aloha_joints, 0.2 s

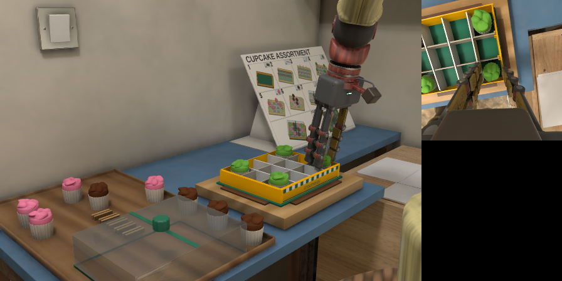R joints 77 43 24 60 11 45 -51, 244 -742 83, 16 -10 -98, -54 -84 -1, 43. Torso joints 278. Camera 125 243 393, 35 -89 -28, -93 -36 0
[1.340, 0.756, 0.421, 1.050, 0.193, 0.785, -0.895, 0.33, 0.278]

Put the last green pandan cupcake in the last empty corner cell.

[1.338, 0.742, 0.417, 1.056, 0.191, 0.797, -0.891, 0.33, 0.278]
